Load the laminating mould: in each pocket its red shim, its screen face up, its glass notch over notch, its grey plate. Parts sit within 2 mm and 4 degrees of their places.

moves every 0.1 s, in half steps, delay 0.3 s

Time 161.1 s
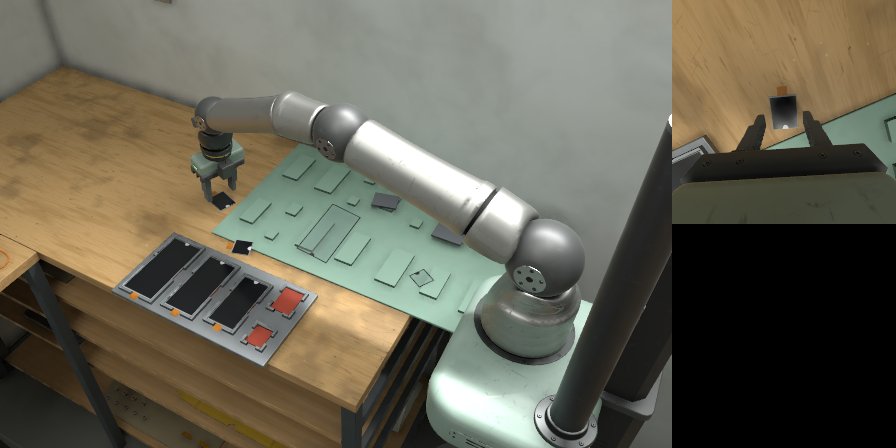C544 R428738533491599511577500564054e500653472

hold
hold
R500502500500500500487
hold
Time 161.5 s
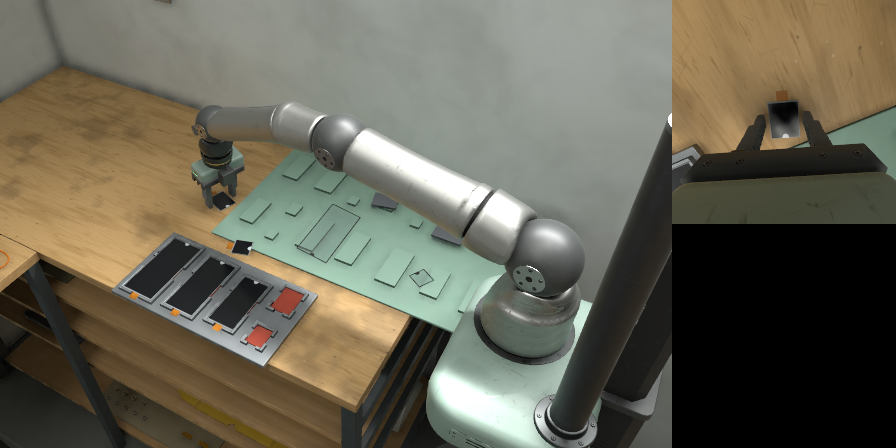C544 R428743534491599510576500565054e500658473

hold
R500502500500500500495
hold
hold
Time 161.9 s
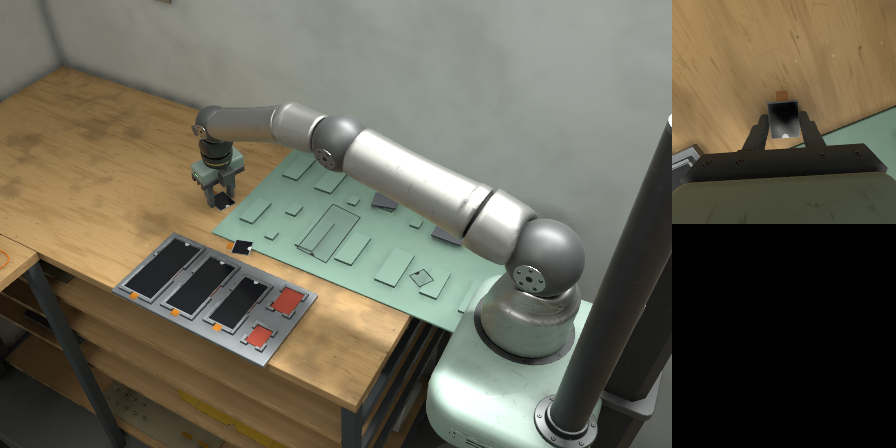C544 R428743534491599511576500565043e500658473

R503484497
R507466488500498500500
R519452464500486500500
R535454436500468500500
R548468407500444500500
R558490392498424499500
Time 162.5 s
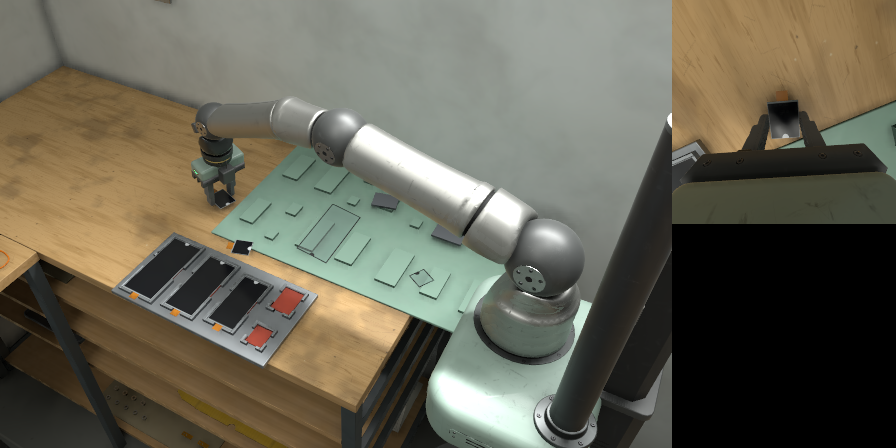C544 R429739532491599511575500567043e501647470

R562502388498416499500
R562502388498416499500
R563500386500416497500
R563502386500416497500
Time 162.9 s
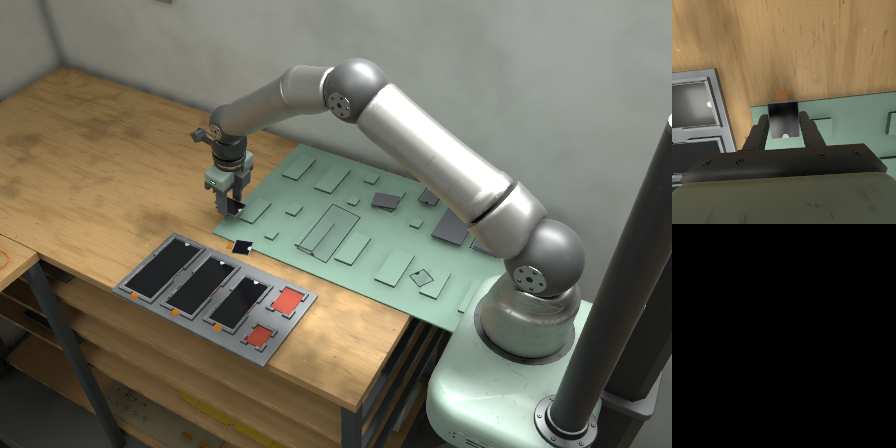C544 R438733514487599507543500590043e507626465

R564502387498416499500
R564502387498416499500
R563500389498416499500
R561502392498420499500
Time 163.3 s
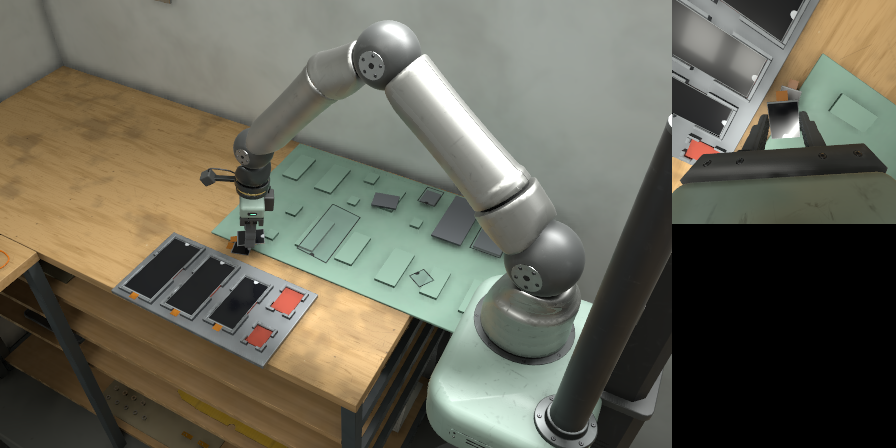C544 R452733489486599498480499598043e518611463

R553504411498436499500
R539506434498456499500
R522508461498478499500
R510508482
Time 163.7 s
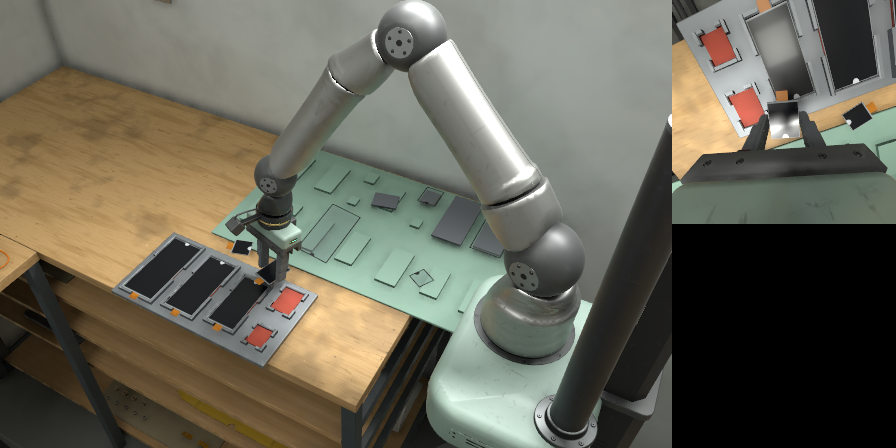C544 R467733461491599489421499561043e527602461

R504504493
R501502498500500500500
hold
hold
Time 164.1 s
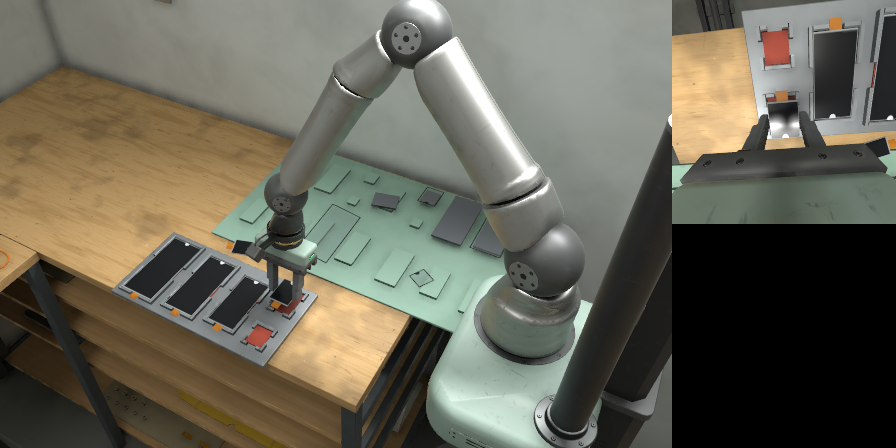C544 R472735454493599488413500549043e527602460

R500500500
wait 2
R500514500
R500526500
R500524500
R500516500
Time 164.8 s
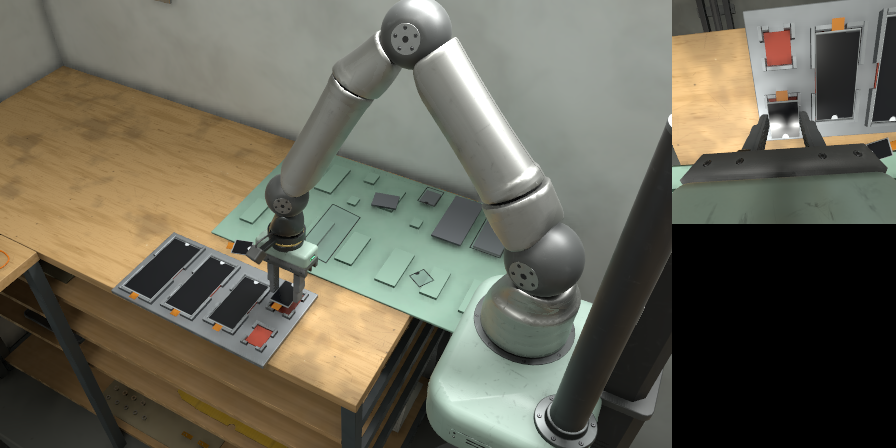C544 R472735454493599488413500549043e527602460

hold
R500504500500500500510
R500500500500500500507
R500500500
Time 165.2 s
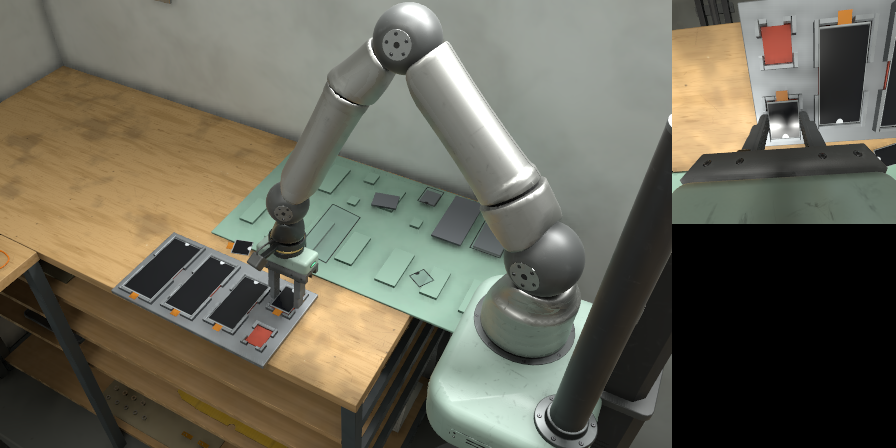C544 R472740453493599488413500549043e524605461

hold
hold
hold
R503486503
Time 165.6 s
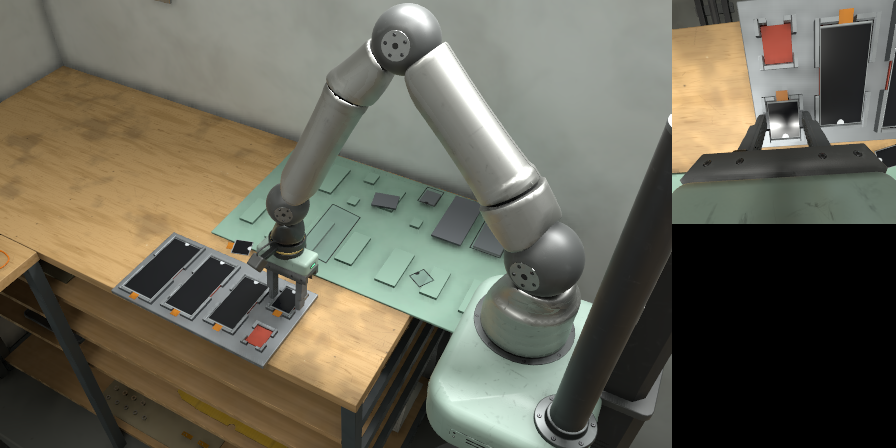C544 R472740454493599488413500549050e524605461

R510470510500504500500
R530466530501520498500
R549470551501540498500
R564482563501562498500
R571492571503580497500
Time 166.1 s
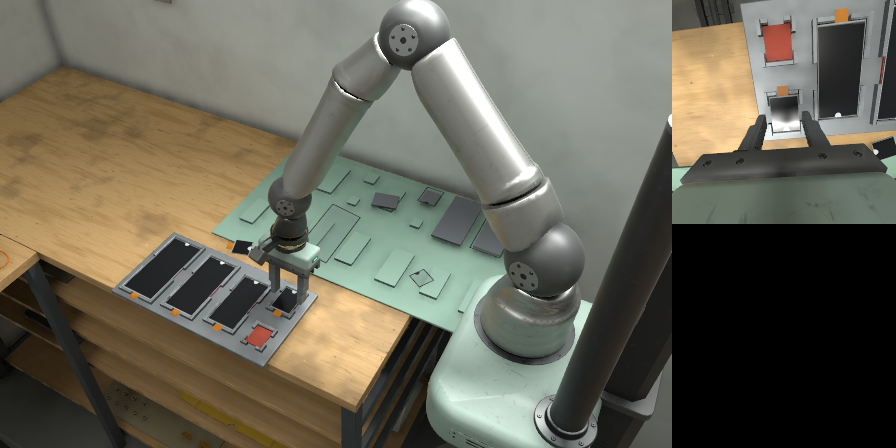C544 R475735457493599489416500555050e528601460

R571498574501588496500
R573498575501588496503
R575498575501588496500
R575498572501588496500
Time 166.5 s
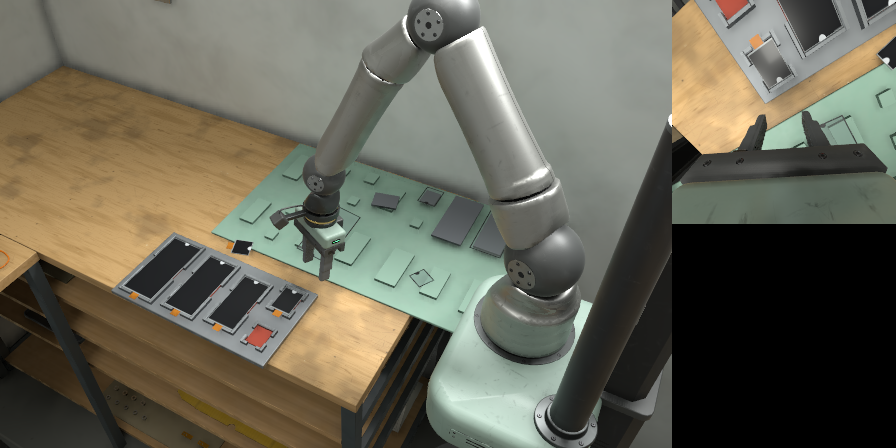C544 R490732472490599495460501592050e537595459

R574498574499588494500
R574498574499588494500
R575498572498588496500
R576498571498588496500
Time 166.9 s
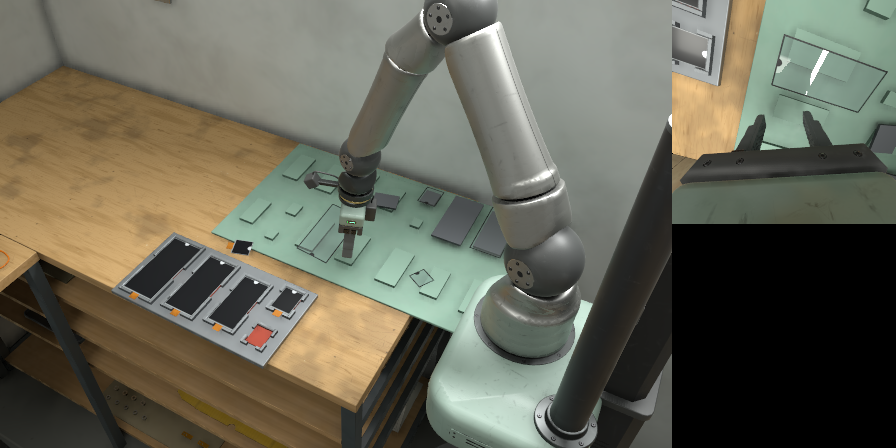C544 R505732486491600501519501598053e541593459

R575498572498588496500
R574498571497588497500
R574498571497588497500
R574498571497588497500e492520522
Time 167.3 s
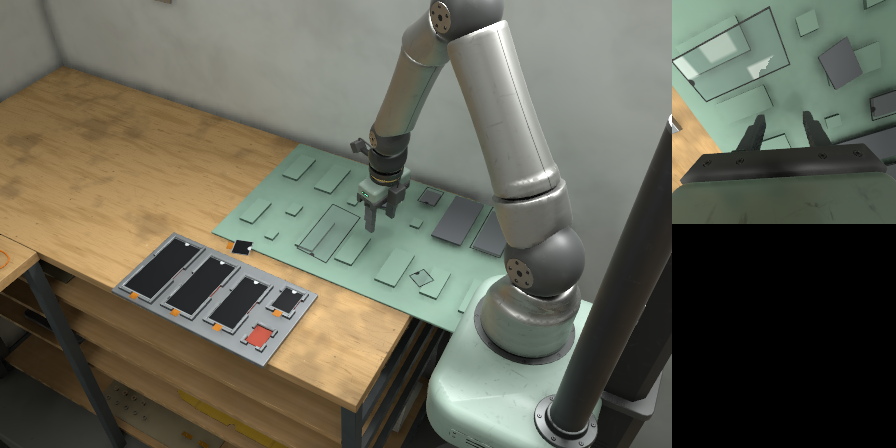C544 R522731503496600504577501563053e543593461

R572498570496586499500e493522528
R567498566497582500500
R556498554497568500500
R542500540498550499500
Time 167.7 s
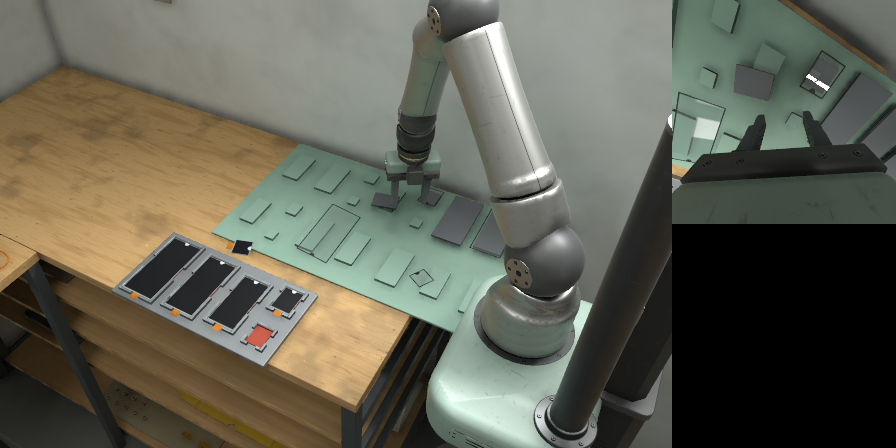C544 R539731519499600502600501500053e543596466

R526500524500530500500
R512500510500514500500
R505498504500506500500
hold
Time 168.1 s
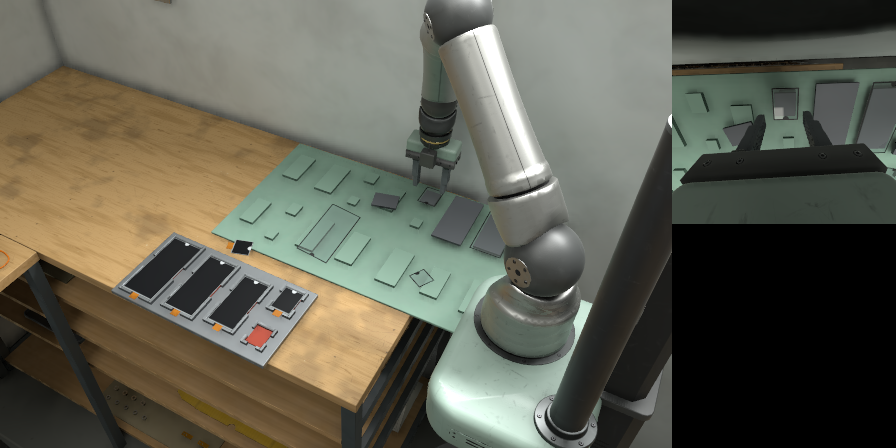C544 R550731529500600500589500454053e543601472

R500500500
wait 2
R500518500
R502536501
R500538503
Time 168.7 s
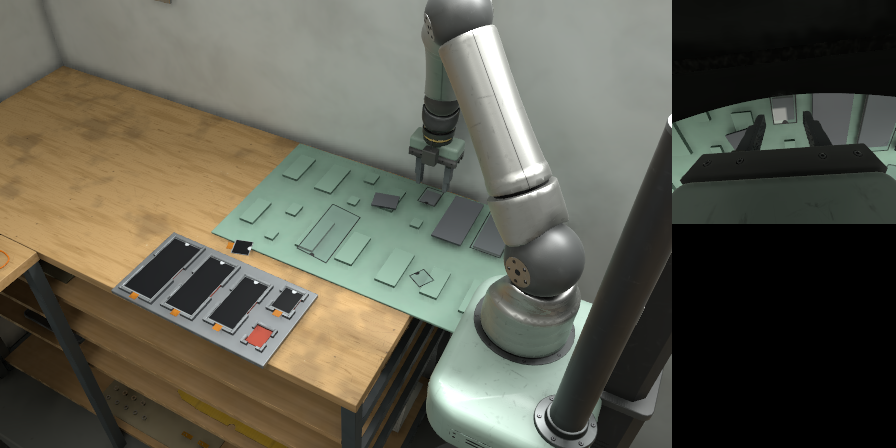C544 R551730530500600500587500450053e543602473

R499528502
R500520500
R502512501
R501506498
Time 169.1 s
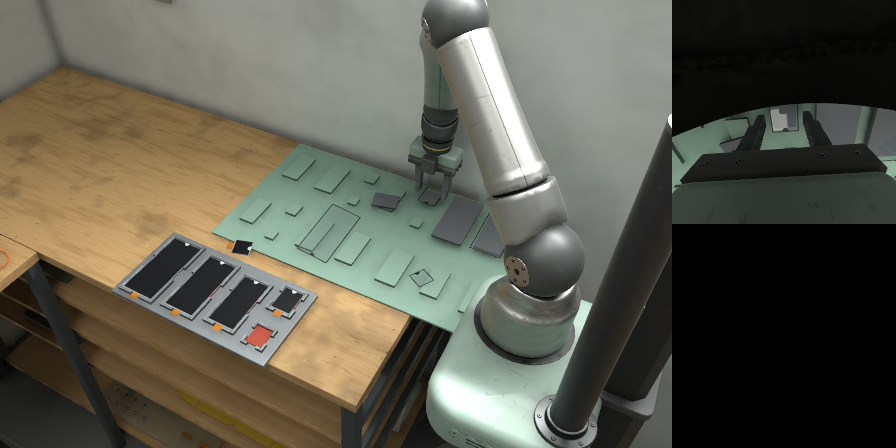C544 R551737531500600500587500450053e543605477

hold
hold
R500500500500500500487
hold
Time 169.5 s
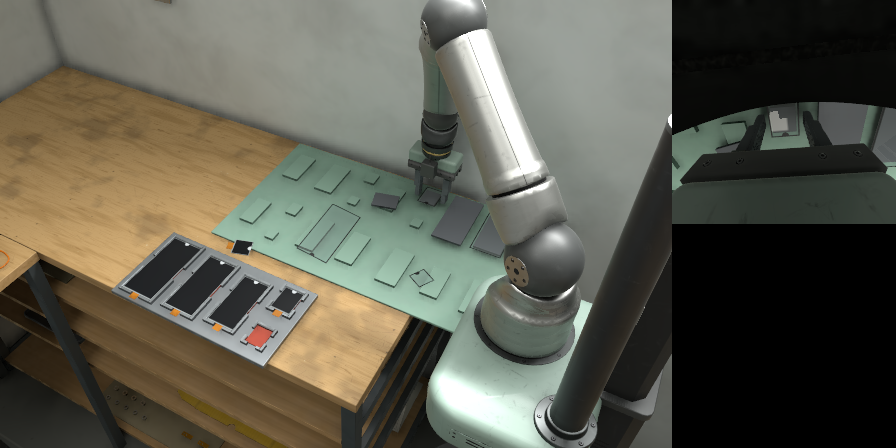C544 R551739531500600500587500450053e543607479

hold
hold
hold
R500500500500500500495
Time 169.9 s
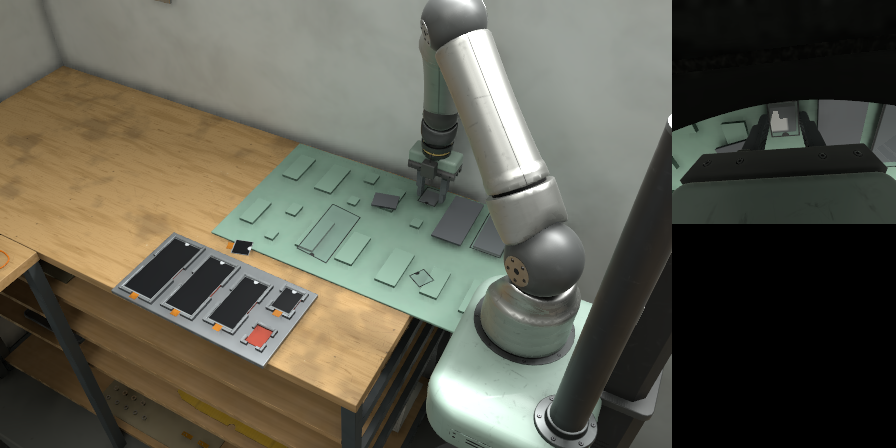C544 R551739531500600500587500450043e543607479

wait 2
R497486497
R489470491500496500500
R469470469500478500500
R447478448500456500500
R434488435500434497500
R428496430498418499500
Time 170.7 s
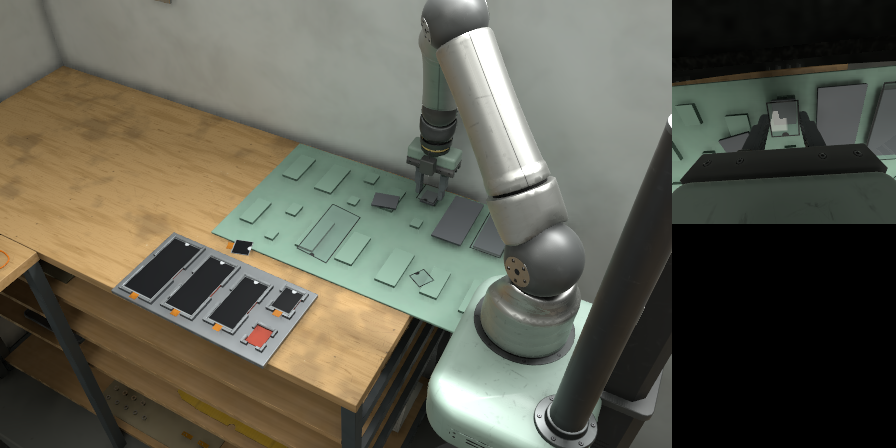C544 R548735527499600500590501457043e542603474

R425500428499410502500
R426500429499410502500
R426498429500410500500
R426500429500410500500
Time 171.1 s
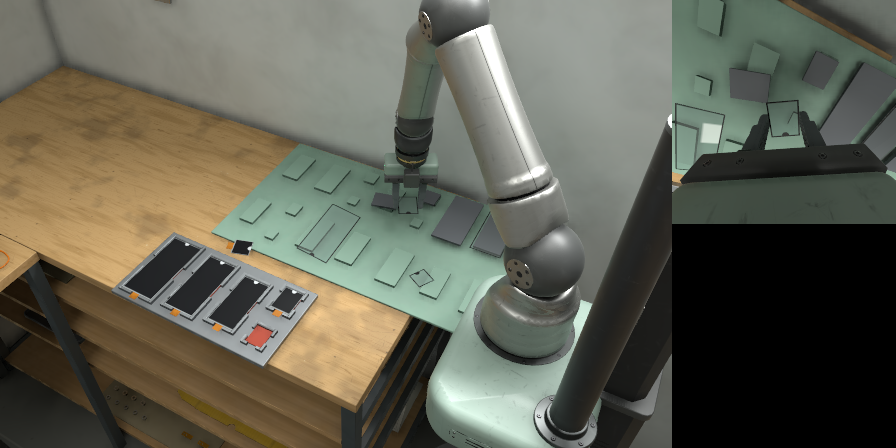C544 R534733514500600500600500507043e541598467

R428500427500410500500
R428500427499410502500
R425500428499410502500
R426500429500410500500
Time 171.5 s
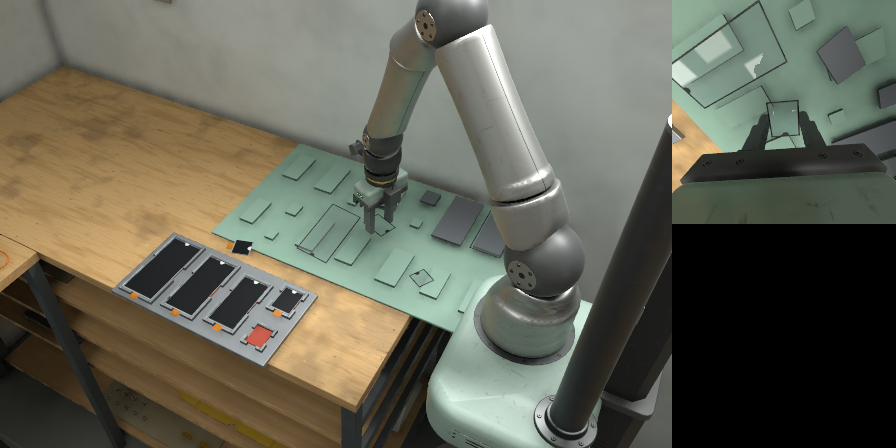C544 R516733496500600500565500576043e538595459

R426500429500410500500
R426500429500410500500
R426500429499410502500
R428500427497412500500
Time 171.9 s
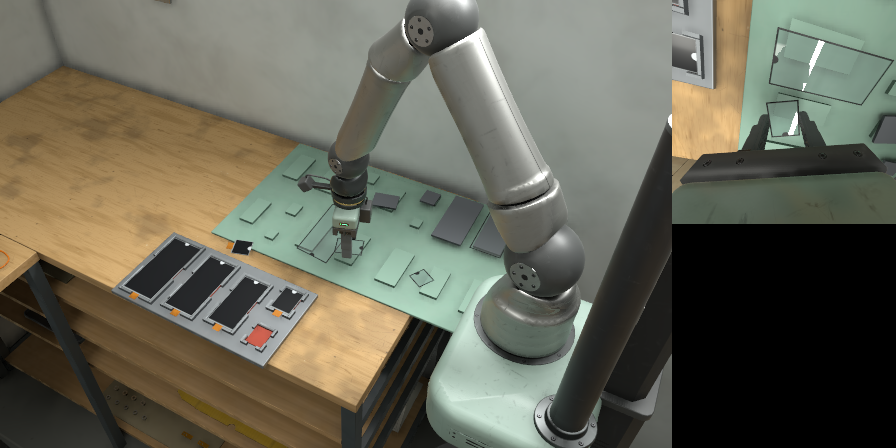C544 R499733480500600500500500600043e533595454

R428500430500412500500
R431502433500416500500
R443508443500436500500
R458512460499460502500
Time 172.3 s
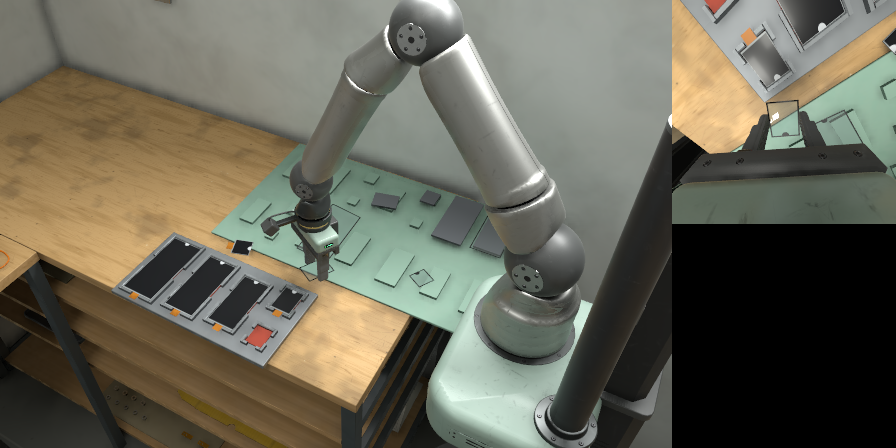C544 R485733466500600500442501582043e529596452

R476512475499482502500
R488510490
R495506496500500500500
hold
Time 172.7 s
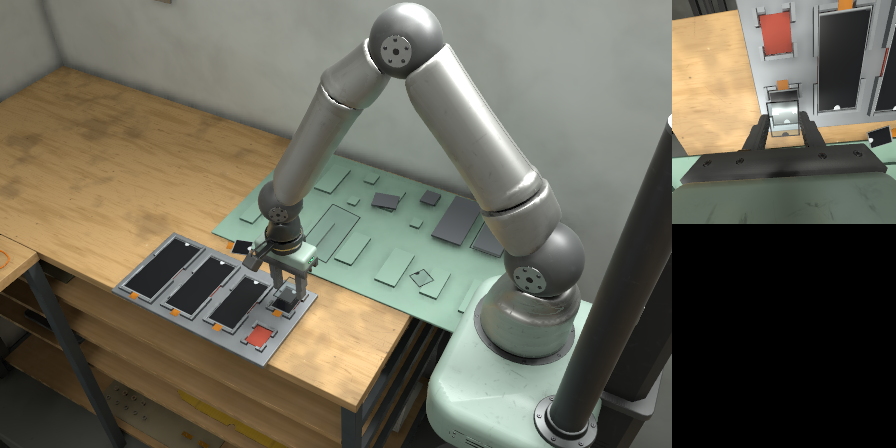C544 R473735455500600500413500550043e522600450

hold
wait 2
R500512500
R500524500499498502500
R500522500
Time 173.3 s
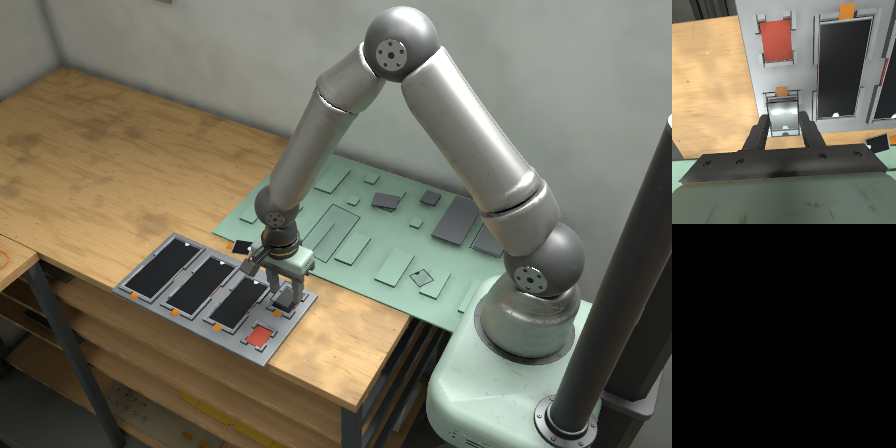C544 R472736454500600500413500549043e521601450

R500512500
R500506500
R500504500498500499510
R500504500498500499507
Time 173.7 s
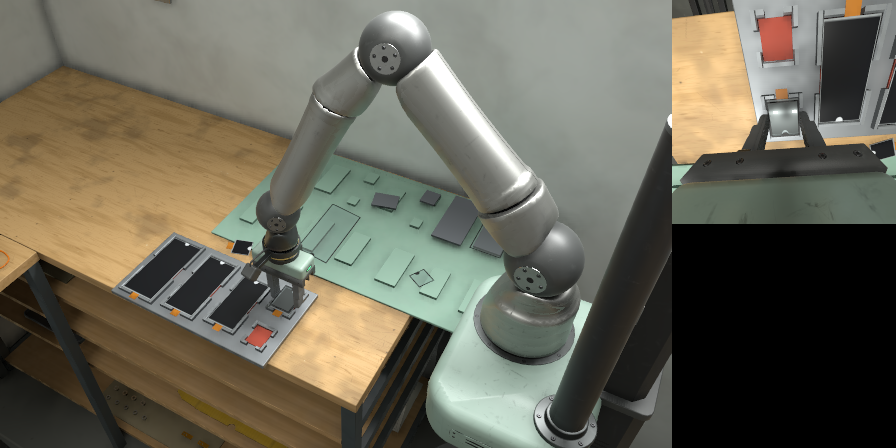C544 R472740454500600499413500549043e518603451

hold
hold
hold
hold
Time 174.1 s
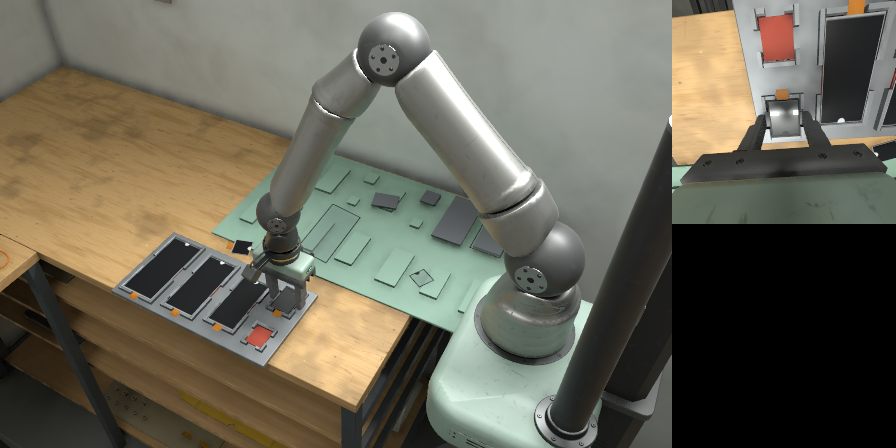C544 R472740454500600499413501549050e518604452

R502482504
R508468512500502500500
R528466539500514500500
R548470568500526500500
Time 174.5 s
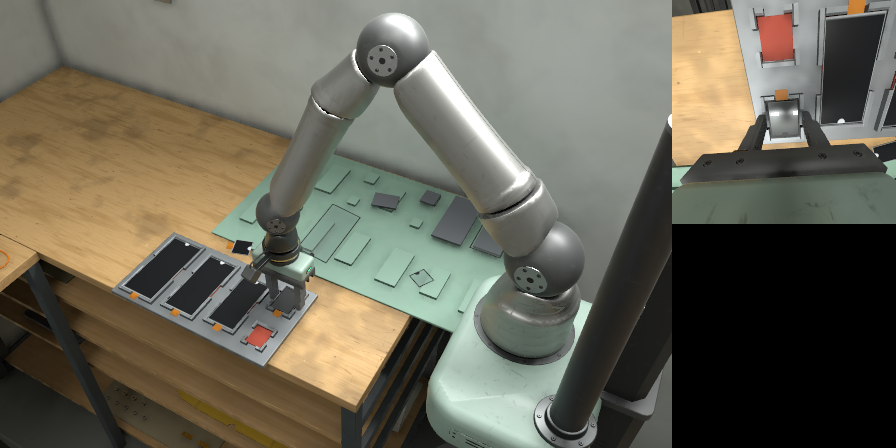C544 R472740454500600499413501549050e519603452

R564482589500540500500
R569492598500550500503
R571498600500554500500
R572498601501556498500
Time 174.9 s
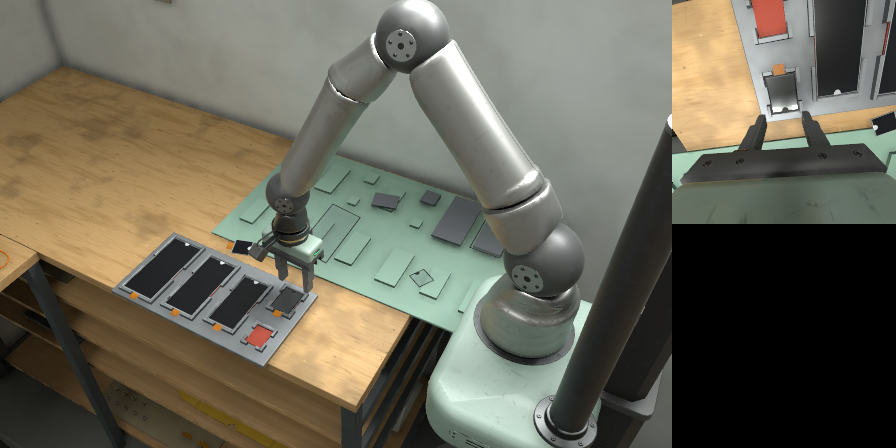C544 R478733463500600499418501558050e526599454

R572498601501554498500
R569496601501554498500
R571496603501556498500
R571498600502554501500
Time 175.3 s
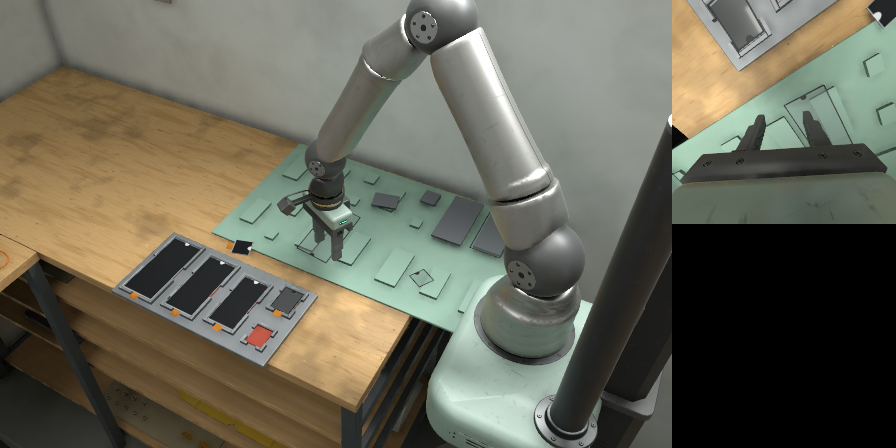C544 R494732485500600499448501586053e536597461

R571498600502554501500
R568496597501552498500
R556498580501542498500
R543500561500532500500
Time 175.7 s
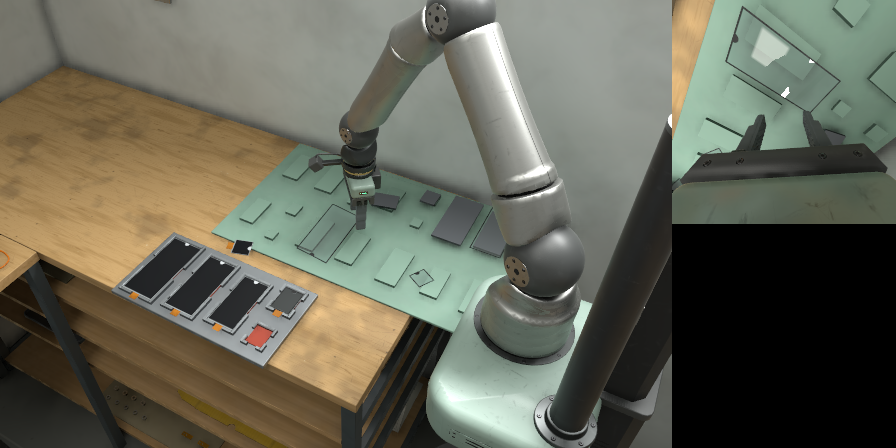C544 R510732507499600500488500599053e544598469

R526500537500520500500
R513500519501510498500
hold
R500498503500502500500
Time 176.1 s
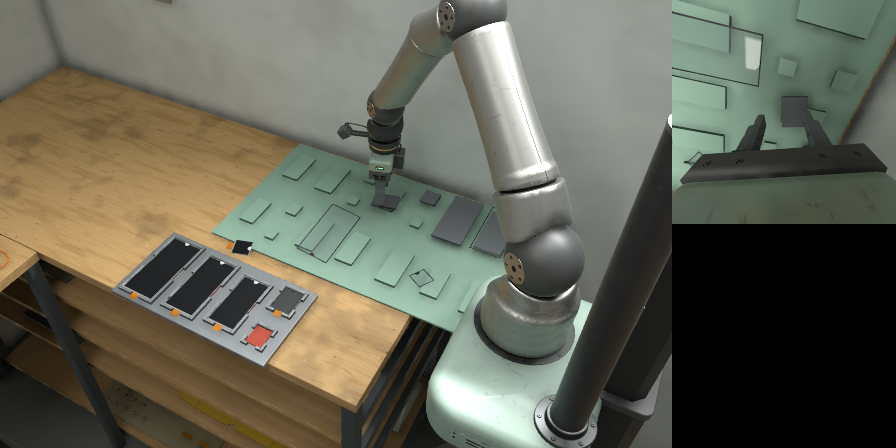C544 R524731527500600500524500597053e550602477

hold
R500500500
hold
hold
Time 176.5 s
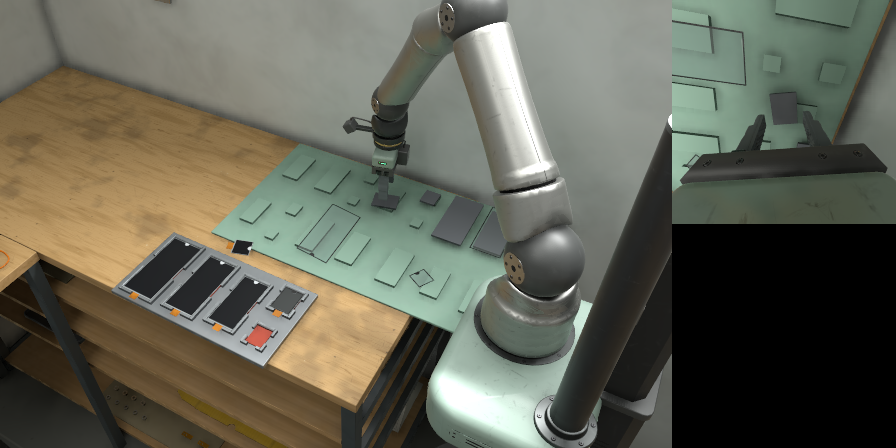C544 R525731528500600500527500596053e549602477

R500518500
R500536500
R500538500
R500528500
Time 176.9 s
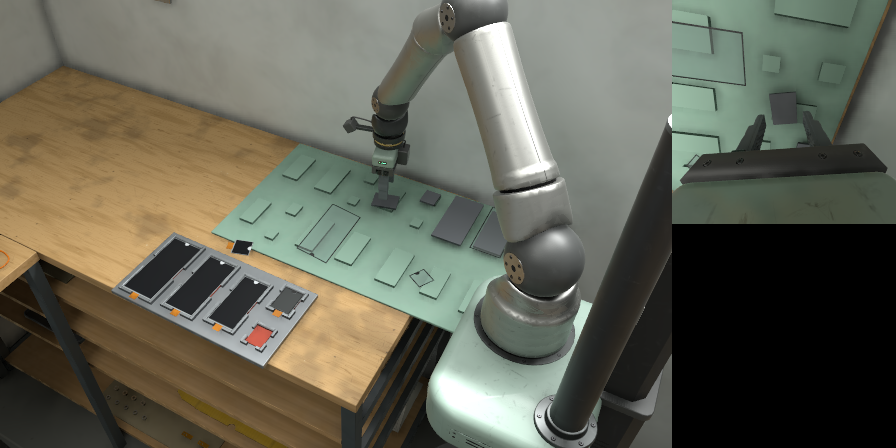C544 R525731528500600500527500596053e549602477

R500520500
R500512500
R500506500
hold
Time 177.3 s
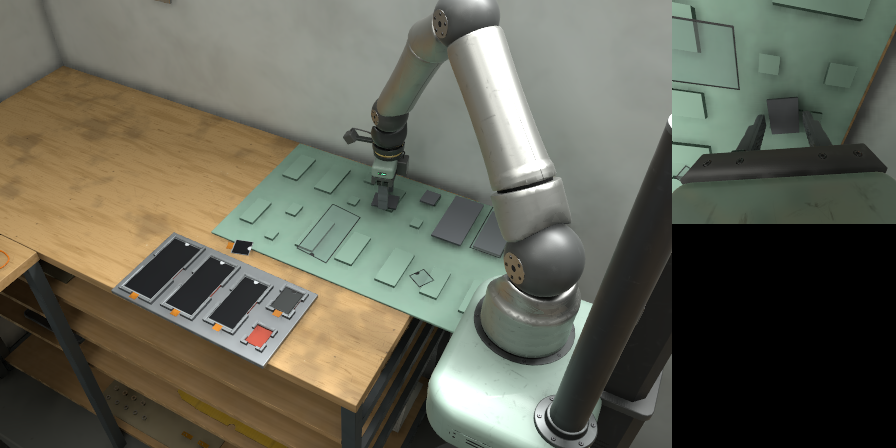C544 R525739528500600500527500596053e547607481

hold
R500500500500500500484
hold
hold
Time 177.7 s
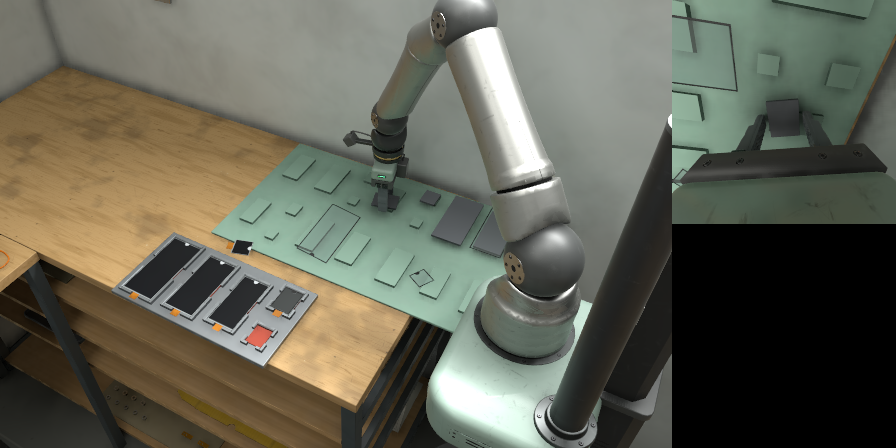C544 R525740528500600500527500596053e547607481

hold
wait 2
R498484496500500500490
R492468488500498500500
R471466460500486500500
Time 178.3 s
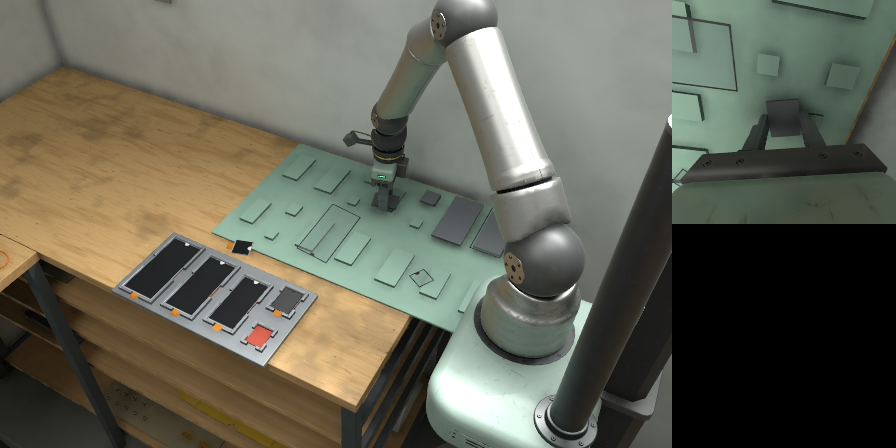C544 R525740528500600500527500596043e547607481

R449474430500472500500
R436486408500456500500e470474452
R431496402500446500500
R429500400500444500500
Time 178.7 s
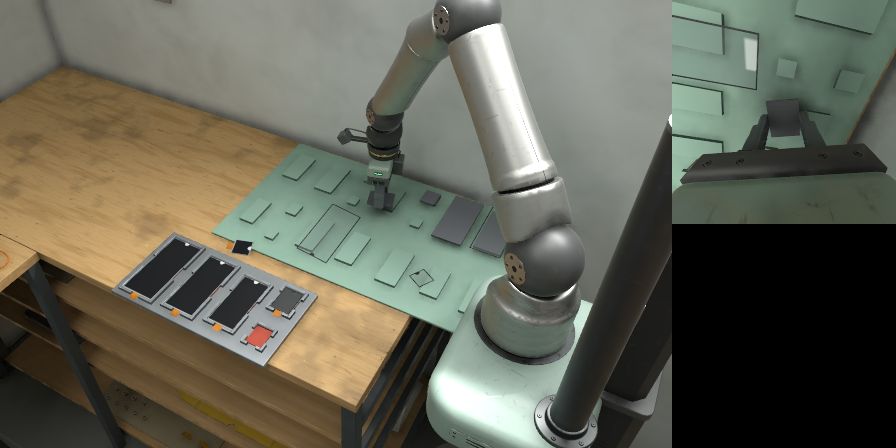C544 R520734522500600500520500598043e547603477

R429500397500444500500
R429500397498444499500
R428500399500444500500
R429500400499444502500
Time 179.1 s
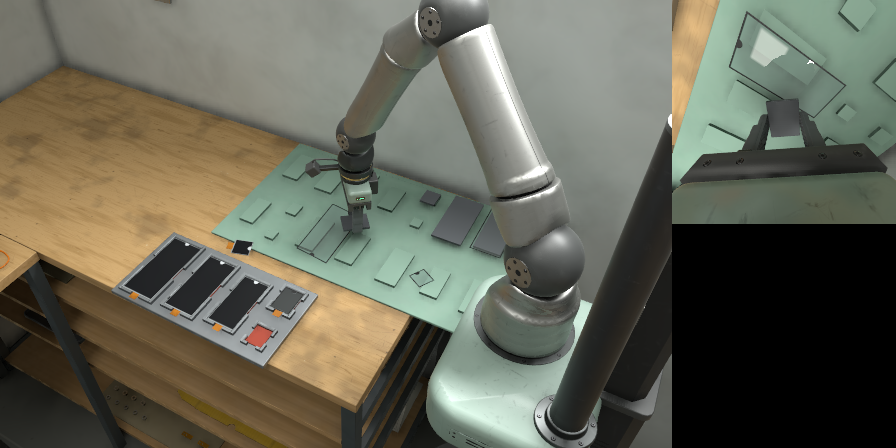C544 R503733497500600501474499596043e538598464

R429500400499444502500
R429500400500444500500
R431500402500446500500
R444504420500458500500
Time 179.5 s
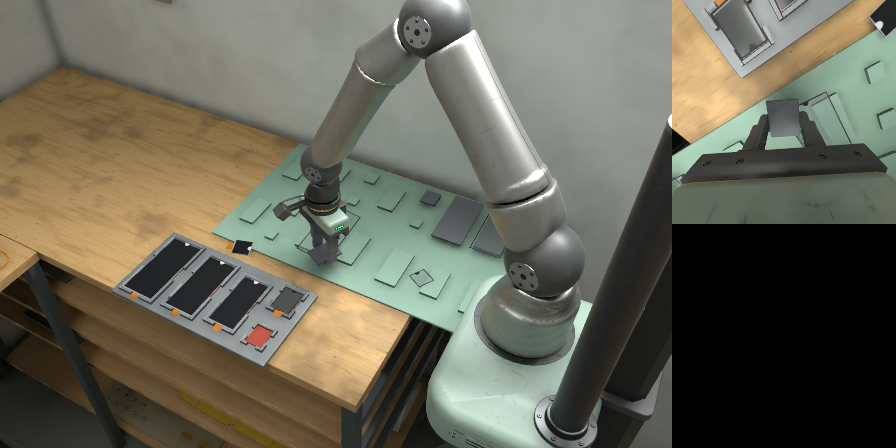C544 R489733477500600500439500579043e532597458

R459506443500472500500
R475506464499486502500
R488506483
R495504496
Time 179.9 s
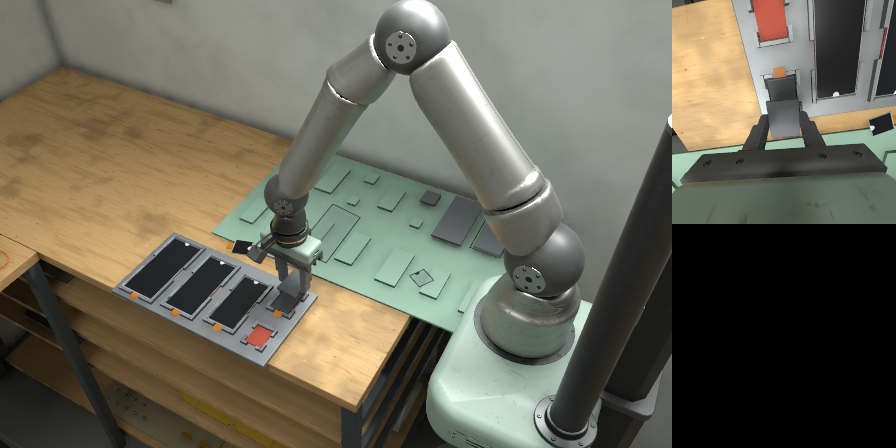C544 R474734456500600501414500551043e523599450

R498502499
R500500500
hold
hold
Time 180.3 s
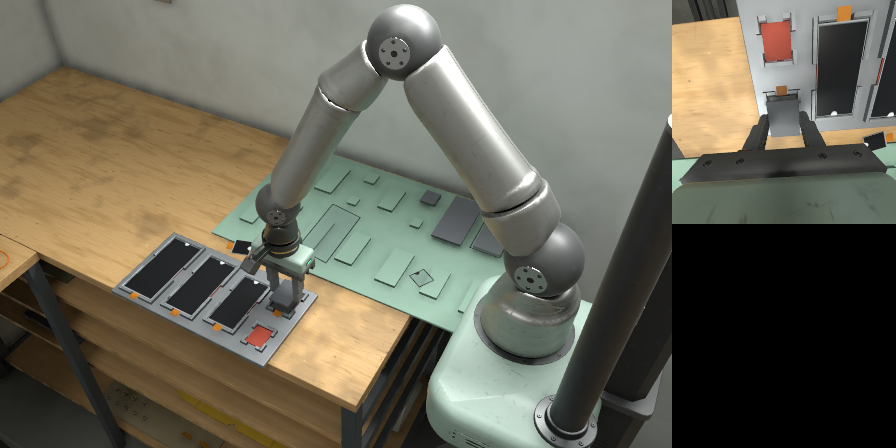C544 R472735454499600500413499549043e521600449

hold
R500514500498500499500
R502524501
R502522501
R500512500
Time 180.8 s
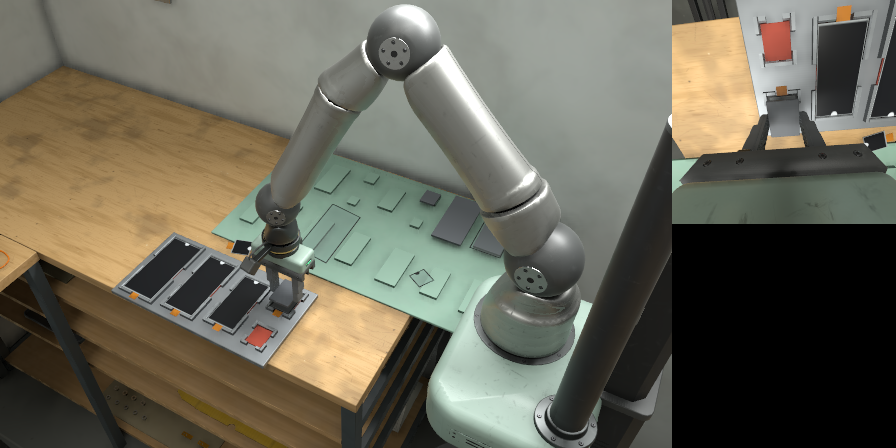C544 R472735454499600500413499549043e521600449

R498506499
R500502500500498500510
R500500500500498500507
hold
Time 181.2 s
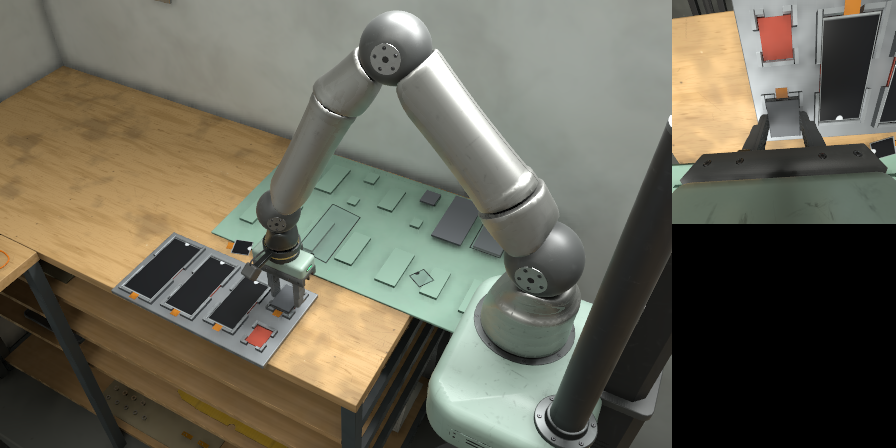C544 R472739454500600499413500549043e519603450

hold
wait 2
R499486502
R495472509500504500500
R478468533502520501500
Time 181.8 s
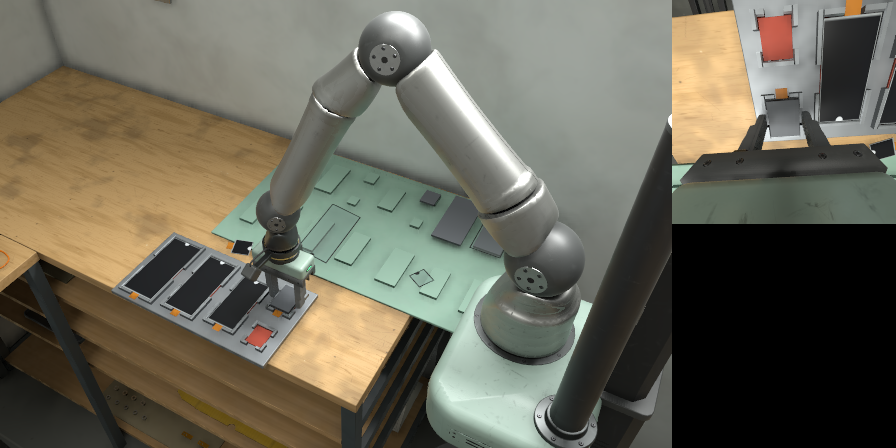C544 R472739454500600499413500549050e519603451

R459472559503540503500
R450486573503562503500
R446496578505580504503
R445500582507586504500
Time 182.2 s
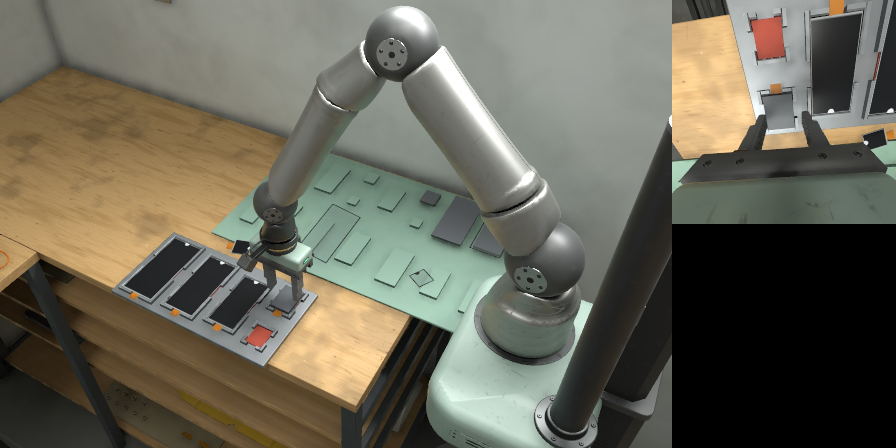C544 R470734458499600500416499554050e521601451

R445500582507588504500
R447500580509588502500
R452502577510582500500
R460508561507560501500
